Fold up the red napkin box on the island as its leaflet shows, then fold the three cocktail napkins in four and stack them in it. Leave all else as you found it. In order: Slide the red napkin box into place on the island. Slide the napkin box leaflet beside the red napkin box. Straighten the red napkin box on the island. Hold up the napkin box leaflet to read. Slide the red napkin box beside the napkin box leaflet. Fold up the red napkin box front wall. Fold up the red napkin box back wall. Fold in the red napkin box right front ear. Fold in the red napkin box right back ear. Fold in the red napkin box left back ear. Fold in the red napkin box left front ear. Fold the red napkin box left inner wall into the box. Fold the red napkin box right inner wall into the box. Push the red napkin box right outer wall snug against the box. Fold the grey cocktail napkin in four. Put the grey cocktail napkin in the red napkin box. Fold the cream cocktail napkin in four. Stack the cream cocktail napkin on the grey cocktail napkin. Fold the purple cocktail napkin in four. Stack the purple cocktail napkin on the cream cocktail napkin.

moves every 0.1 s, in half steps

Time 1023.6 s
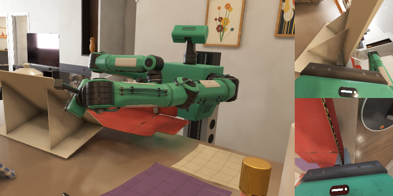C511 R514569514511596476549515586003e436521585 L435548455436528571529422556004e536538482

Le474484525
Le474484525
Le474484525
Le474484525
Le474484525
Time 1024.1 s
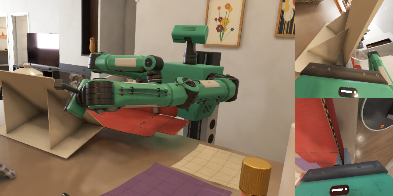C511 R514569514512596476549515586003e436522585 L435548455435528571529422556004e536538482

Le474484525
Le474484525
Le474484525
Le474484525
Le474484525
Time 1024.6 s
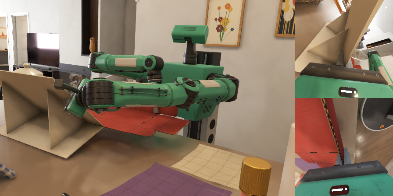C511 R514569514512596476549515586003e436521585 L435548455436528571529423556004e536538482

Le474484525
Le474484525
Le474484525
Le474484525
Le474484525
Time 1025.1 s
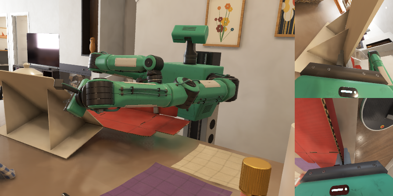C511 R514569514512596476549515586003e436521585 L435548455435528571529422556004e536538482

Le474484525
Le474484525
Le474484525
Le474484525
Le474484525
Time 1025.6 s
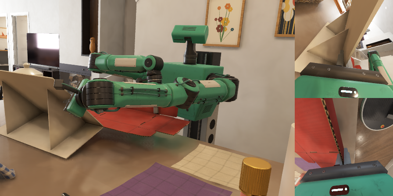C511 R514569514512596476549515586003e436522585 L435548455435528571529422556004e536538482

Le474484525
Le474484525
Le474484525
Le474484525
Le474484525
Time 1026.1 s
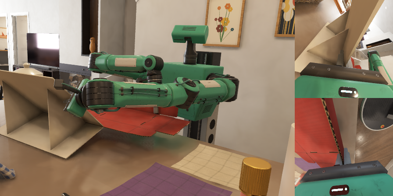C511 R514569514512596476550515586003e436521585 L435548455436528571529422556004e536538482

Le474484525
Le474484525
Le474484525
Le474484525
Le474484525
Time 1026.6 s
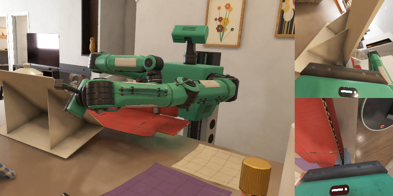C511 R514569514512596476550515586003e436521585 L435548455436528571529422556004e536538482

R502500505 Le474484525
Le474484525
R502500505 Le474484525
R504498506 Le474484525
Le474484525
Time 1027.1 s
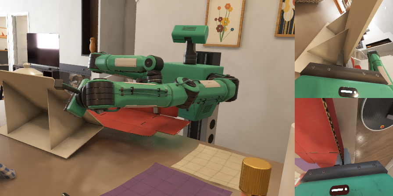C511 R514569515512596476550515586003e436521585 L435548455436527572529422556004e536538482

R505498504 Le474484525
R505500504 Le474484525
R504500506 Le474484525
Le474482525
R501498504 Le474482525
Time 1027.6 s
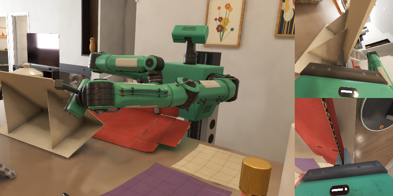C511 R515569515512597477549515586003e436521585 L435547455435526571530422555003e536538482

Le474482525
R502498505 Le474482525
Le474482525
R502498505 Le474482525
Le474480525
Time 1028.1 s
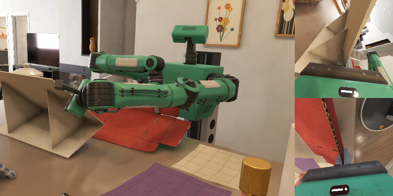C511 R516569516512596477549515586003e436521585 L435547455435526571530422555003e536538482

Le474480525
Le474480525
R501500503 Le474480525
Le474480525
Le474480525
Le474480525
Le474480525
Le474480525
Le474480525
Le474480525
Le474480525
Le474480525
Le474480525
Le474480525
Le474480525
Le474480525
Le474480525
Le474480525
R501496503 Le474480525
Le474480525
Le474480525
Le474480525
Le474480525
Le474480525
Le474480525
Le474480525
L506498508500500500500
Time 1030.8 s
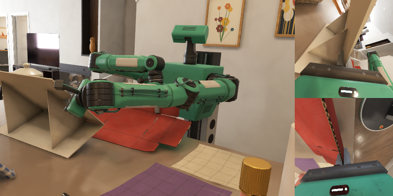C511 R516569516512596477549515586003e436521585 L435547455435526571530422555003e536538482

hold
R502498505
hold
R502498505
R502498505
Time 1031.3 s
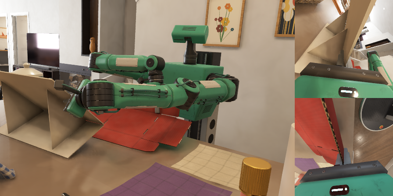C511 R516569516512596477549515586003e436521585 L435547455435526572530422555003e536538482

hold
R503498503
R505500504
R504500506
hold
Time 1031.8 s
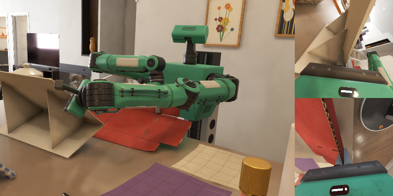C511 R517569517512596477549515586003e436521585 L435547455435526572530422555003e536538482

R502498505
hold
R502498505
R502498505
hold
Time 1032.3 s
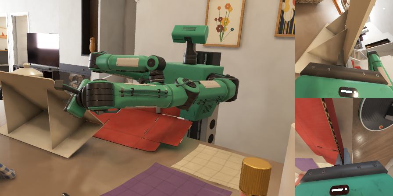C511 R517569518512596477549515586003e436521585 L435547455435526572530422555003e536538482

R503498503
hold
hold
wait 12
R502500505
hold
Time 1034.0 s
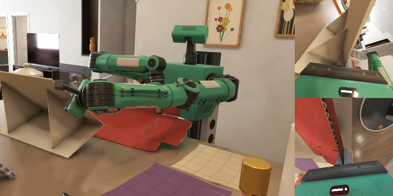C511 R517569518512596476549515586003e436521585 L435547455435526572530422555003e536538482

R502498505
R502498505
hold
R503498503
R502498505
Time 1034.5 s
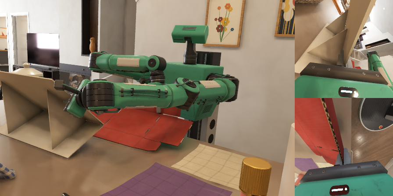C511 R518569518512596477549515586003e436521585 L435547455435526572530422555003e536538482

R504498506
hold
R503500503
R502500505
hold
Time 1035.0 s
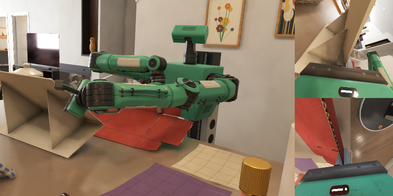C511 R518569519512596477549515586003e436521585 L435547455435526572530422555003e536538482

R502498505
hold
R502498505
hold
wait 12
R503498503
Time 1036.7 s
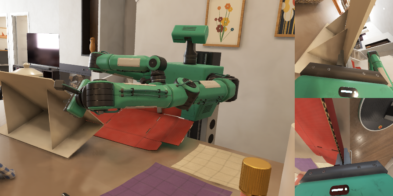C511 R518569519512596477549515586003e436521585 L435547455435526572530422555003e536538482

hold
R502500505
R502500505
hold
R503498503
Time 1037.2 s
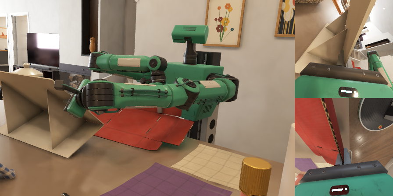C511 R519569520512596476549515586003e436521585 L435547455435526572530422555003e536538482

R502498505
R504498506
hold
R503498503
R502498505
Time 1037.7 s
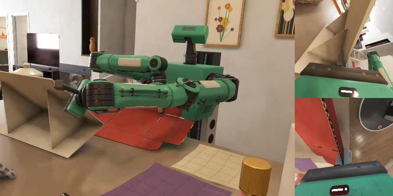C511 R519569520512596477549515586003e437520585 L435547455435526572530422555003e536538482

hold
R502500505
hold
R502498505
R502498505
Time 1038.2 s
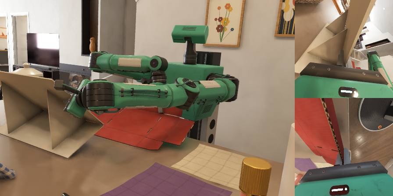C511 R520569521512596477549515586003e437520585 L435547455435526572530422555003e536538482

R503498503
hold
hold
hold
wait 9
L508498507494500498500
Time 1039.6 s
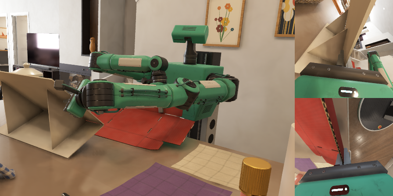C511 R520569521512596477549515586003e437520585 L435547455435526572530422555003e536538482

L514500509490498499500
L517502510487498500500
L521504507489500502500
L517502510489500502500
L517502512490500503500
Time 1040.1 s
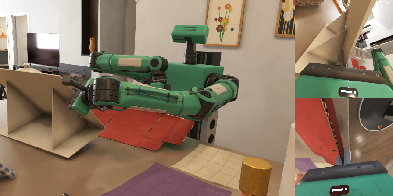C511 R520569521512596477549515586003e437520585 L438548457434530568533430563003e549545472

L519504511490500503500
L519504511490502503500
L519504511490502503500
L519504511490502505500
L519506511490502505500
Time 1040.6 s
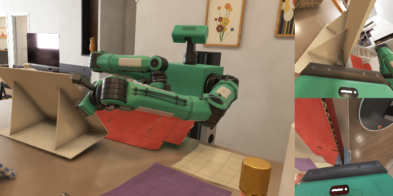C511 R520569521512596477549515586003e437520585 L443550458433533566537438569003e558550468

L517506510490502505500
L515506512490502505500
L516506510492502506500
L514506509492500506500
L512504508492502504500e516502497
